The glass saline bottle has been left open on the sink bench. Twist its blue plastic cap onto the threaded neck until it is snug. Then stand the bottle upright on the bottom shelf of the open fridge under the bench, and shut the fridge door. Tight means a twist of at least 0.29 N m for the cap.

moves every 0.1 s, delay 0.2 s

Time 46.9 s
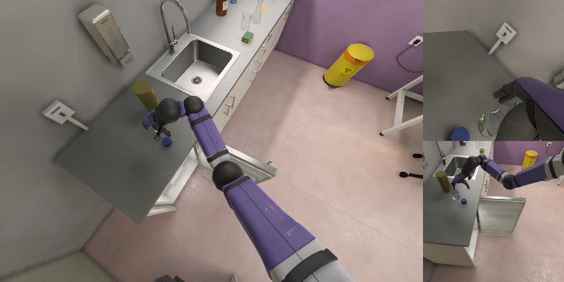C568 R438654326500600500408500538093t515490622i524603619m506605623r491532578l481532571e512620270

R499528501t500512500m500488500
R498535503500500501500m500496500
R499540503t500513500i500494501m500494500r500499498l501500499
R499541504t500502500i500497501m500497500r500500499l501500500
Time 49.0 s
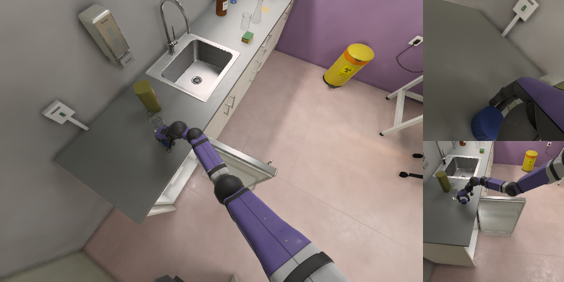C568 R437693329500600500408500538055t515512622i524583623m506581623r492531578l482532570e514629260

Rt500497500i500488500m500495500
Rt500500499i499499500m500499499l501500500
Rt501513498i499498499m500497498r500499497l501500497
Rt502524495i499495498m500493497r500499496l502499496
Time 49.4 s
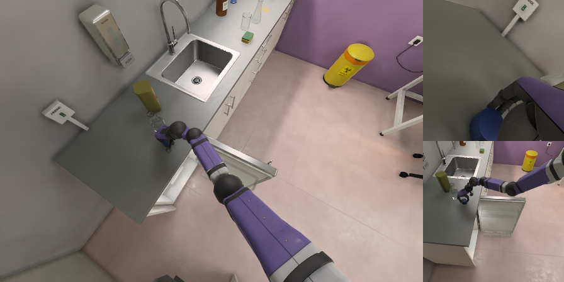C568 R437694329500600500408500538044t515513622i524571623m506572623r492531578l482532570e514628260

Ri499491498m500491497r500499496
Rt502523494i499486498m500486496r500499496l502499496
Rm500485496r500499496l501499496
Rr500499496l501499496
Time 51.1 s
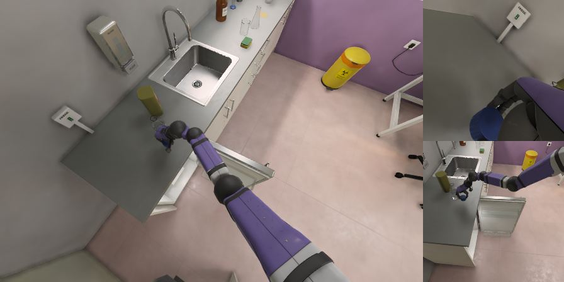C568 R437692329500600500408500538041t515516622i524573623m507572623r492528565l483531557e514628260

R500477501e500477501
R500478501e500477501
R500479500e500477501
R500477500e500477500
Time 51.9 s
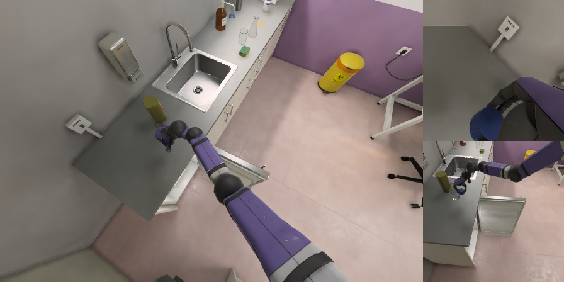C568 R437692329500600500408500538041t515516622i524573623m507572623r492528565l483531557e514628260

R500494500e500490500
R500499499
hold
hold
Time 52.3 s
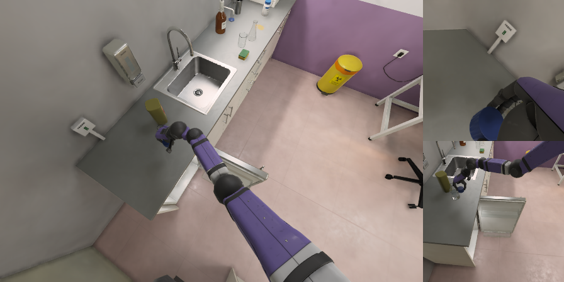C568 R437694329500600500408500538041t515516622i524573623m507572623r492528565l483531557e514628260

hold
R505498500500496500500
R511496499500491500500
R519494500500487500500
R522493499500484500500
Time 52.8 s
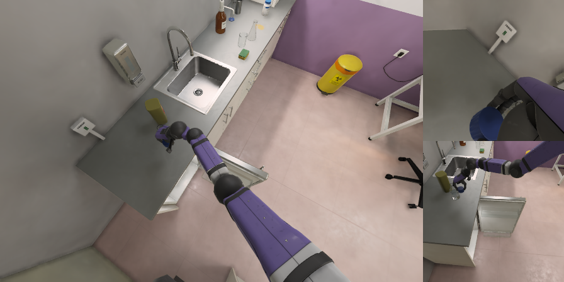C568 R438694328500600500407500536041t516516622i524573623m507572623r492528565l483531557e514628261

R524493500500482500500
R524492500499482500500
R525492500499482500500
R525492499500482500500
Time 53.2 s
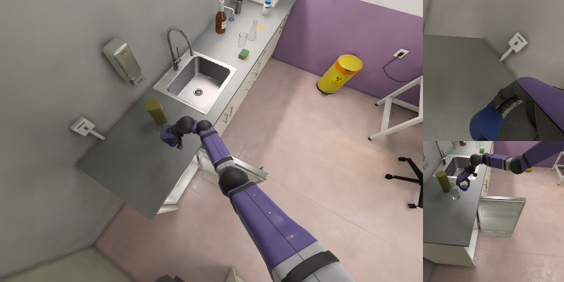C568 R445692328500600501402500519041t516516622i524573623m507572623r492528565l483531557e518625267

R524492499500482499500
R524493499499482499500
R523492500499482500500
R522493499499483500500
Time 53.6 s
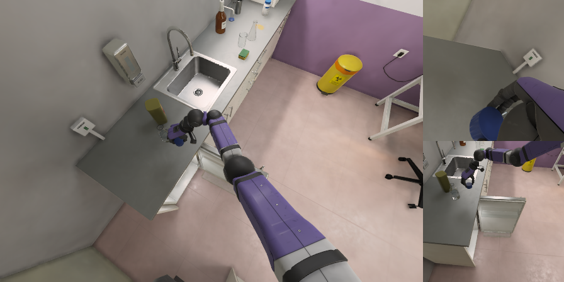C568 R456688328500600501400500490041t516516622i524573623m507572623r492528565l483531557e522619275

R517493499500487500500
R512495499500491500500
R506498498
R502499500
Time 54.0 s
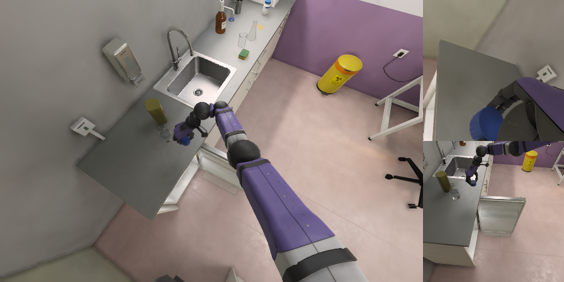C568 R464685328499600500405499467041t516516622i524573623m507572623r492528565l483531557e524609284

hold
hold
B501500500
B508500500
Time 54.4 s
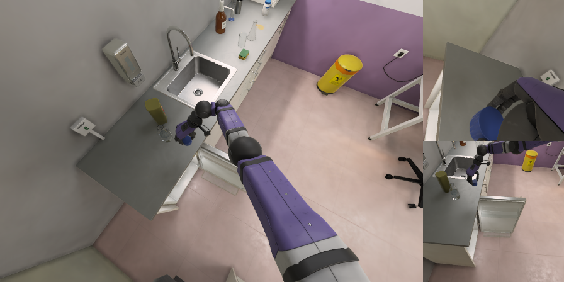C568 R466685327499600500407499464041t516516622i524573623m507572623r492528565l483531557e525608286

B520500500
B535500500
B548500500
B558500500
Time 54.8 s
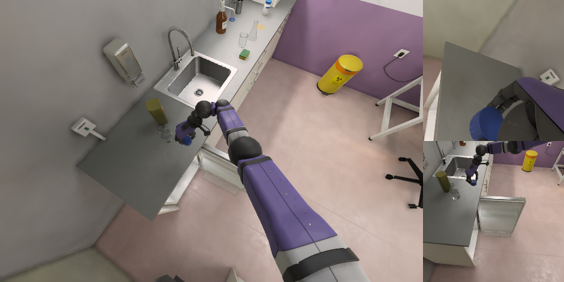C568 R466685327499600500407499464041t516516622i524573623m507572623r492528565l483531557e523607287

B563500500
R499500500500499499500 B563500500
R500500500 B559500500
B551500500
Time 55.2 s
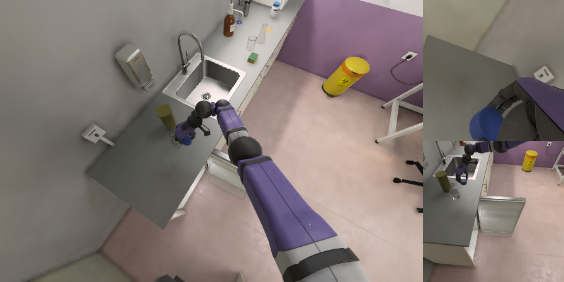C568 R466685327499600500407499464041t516516622i524573623m507572623r492528565l483531557e522608288

B540500500
B526500500
hold
hold
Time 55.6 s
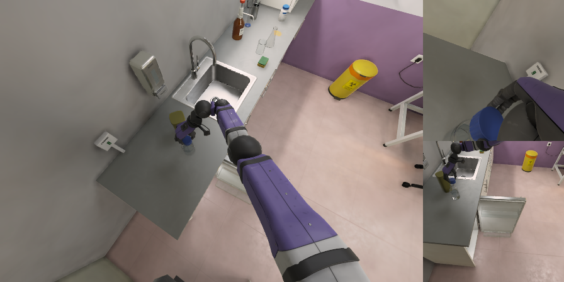C568 R466685327500600500407500463041t516516622i524573623m507572623r492528565l483531557e524607286

hold
hold
hold
hold
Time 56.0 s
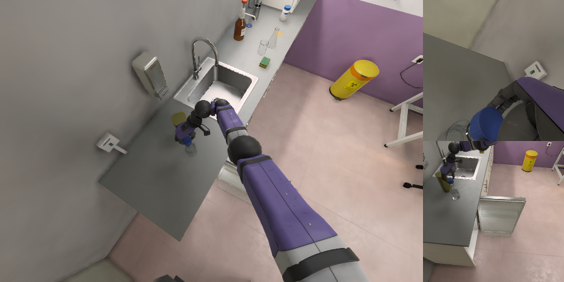C568 R466685327500600500407500463041t516516622i524573623m507572623r492528565l483531557e524607286

R500506501
R500512501
R499515501
R499514501
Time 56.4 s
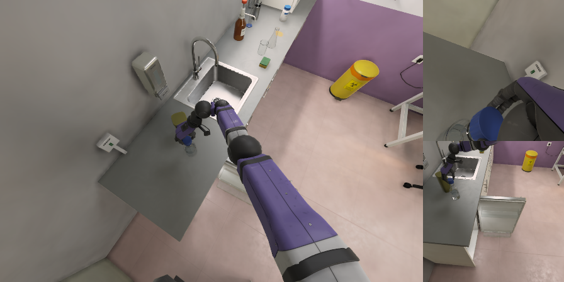C568 R466686328500600500407500463041t516516622i524573623m507572623r492528565l483531557e524607286

R500512501
R500509500
R500505500
R500502500
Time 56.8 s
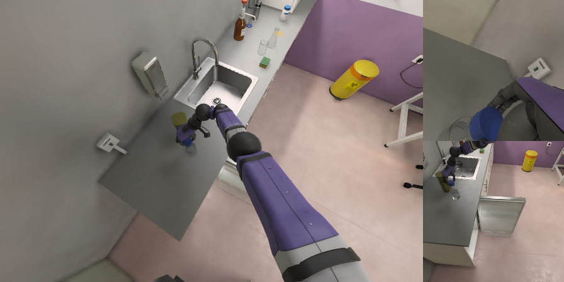C568 R466691328500600500407500463041t516516622i524573623m507572623r492528565l483531557e523604288

hold
hold
R499504501t503530491i498485497m499485495r500501499
R500508500t505543482i497477494m499477491l501500501
R500509499t506546479i497475493m499475490e497488506
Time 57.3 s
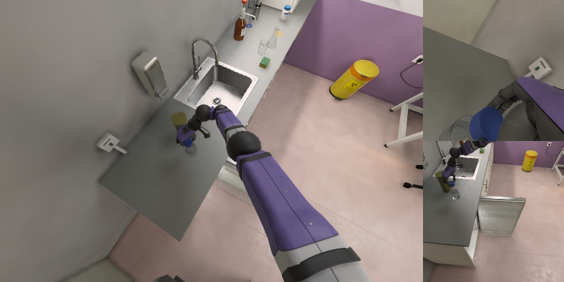C568 R466693328500600500407500463041t516516622i524573623m507572623r492528565l483531557e523603288

R502510497t506548478i496472493m499473490r499501498e498493504
R502509497i496472492e499497501
R503510496500501500500m497473489e501506497
R503511496500504500500e506527486
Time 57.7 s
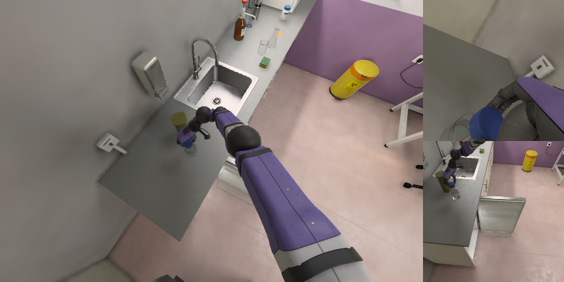C568 R466696327500600500407500463040t516517622i525572623m508572623r492529565l483531557e522599291

R503510495499507499500t503547478m497472488e510542475
R504510494499509499500e510543473
R504510494499510499500e508533477
R504511494499510500500
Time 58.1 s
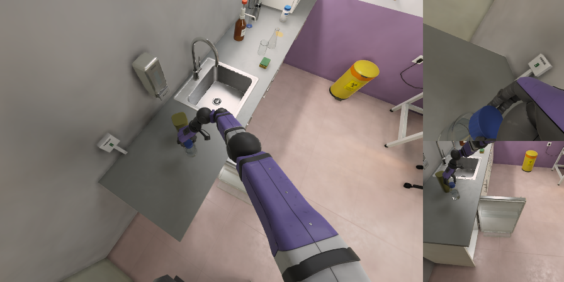C568 R466696328500600501405500467040t519517622i525572623m509571623r492529564l483531557e524607286

R504511495499516500500
R504511495499523500500
R504511495499527500500
R503511496499532500500
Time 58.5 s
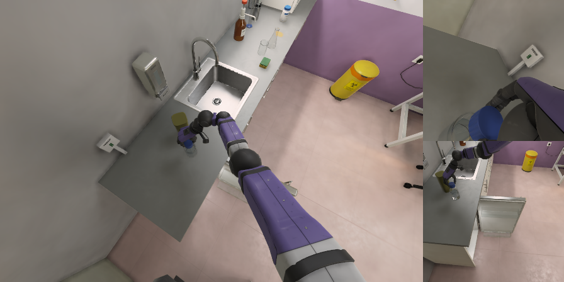C568 R466696328500600501401500483040t515517622i527571623m512572623r492529564l483531557e527618277

R503511496499538500500
R503511496499541500500
R502511496500540500500
R502511496500538500500
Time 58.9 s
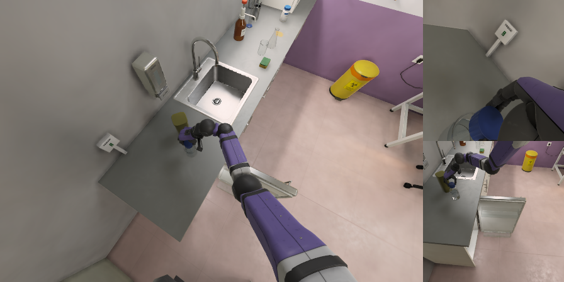C568 R466696328500600500404500528039t514517622i527571623m512572623r492529564l483531557e530634258

R502511496500536500500
R502511496499534500500
R503511496499533500500
R503511496500533500500
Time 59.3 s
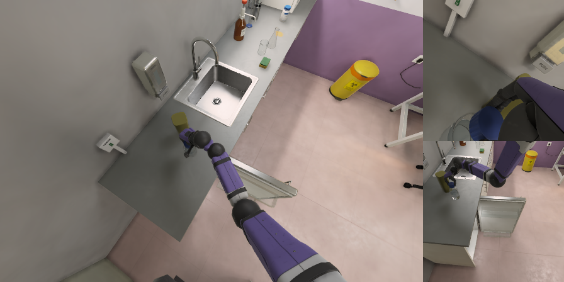C568 R466696328500600500432500573039t513517622i527571623m512572623r492529564l483531557e529642240

R503512496500533500500
R503512496500534499500
R503512496499537499500
R504512495499541499500
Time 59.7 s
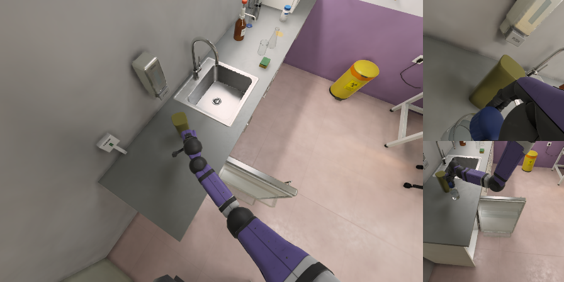C568 R467696328499600500471499596039t511517622i527571623m511572623r492529564l483531557e524643235

R504513495499541499500
R504513495499536499500
R504512495499529499500
R504512495499524499500
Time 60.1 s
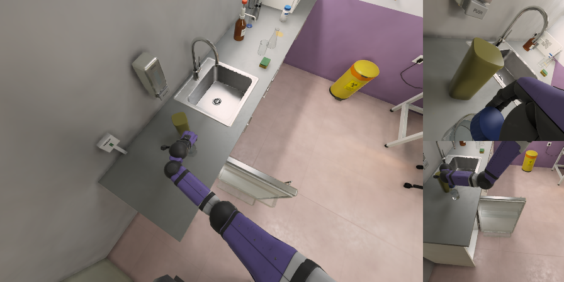C568 R467697328499600500518500598039t510518622i527570623m512572623r492529564l483531557e508636241

R504512495499521499500
R504512495498519499500
R504512495498519499500
R504512495499519500500
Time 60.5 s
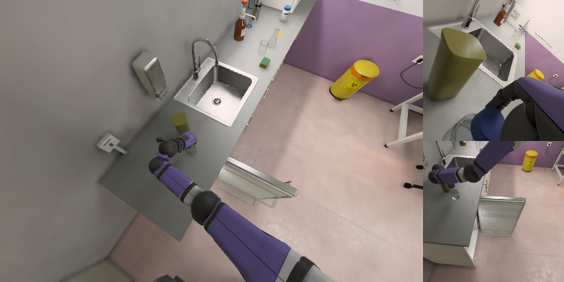C568 R467697328499600501558500582039t509518621i527570623m512573623r492529564l483531557e495626248

R504511495499516500500
R504508497
R503505498
R502503499
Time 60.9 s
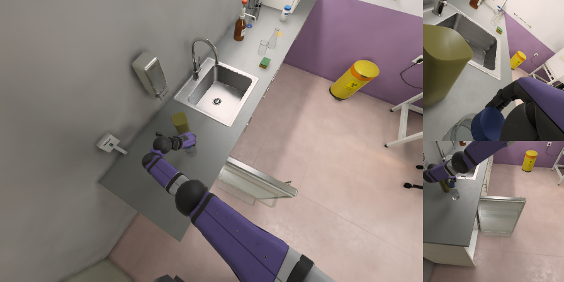C568 R467697328499600501576500565039t508518621i527570623m512573623r492529564l483531557e485613255

R501503500
R501503500
R501503500500501500500
hold
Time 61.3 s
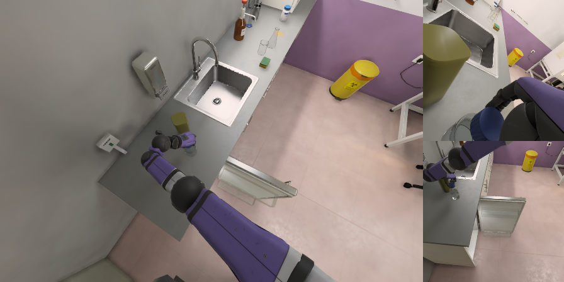C568 R467696328500600500577500563039t509518622i527570623m512573623r492529564l483531557e483611256

hold
hold
R500501501t505528492i496485497m496484495r500500499
R500500501t500503500i500499500m499498500r500500499l501500500
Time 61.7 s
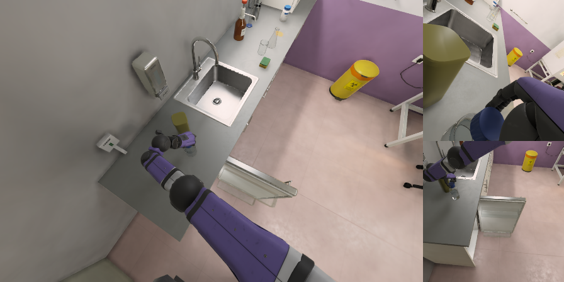C568 R467696328500600500578500563039t509517622i527570623m512573623r492529564l483531557e483610257

R500499501t500499500i500501500m501501500r499500500l499500500
Rt500498500i500503500m502503500r499500500l500500501
R498500498t500498499i500504500m501504499r500500499l500500501
R497500497500498500500t502496499i500507500m500506499r500500503l501500502
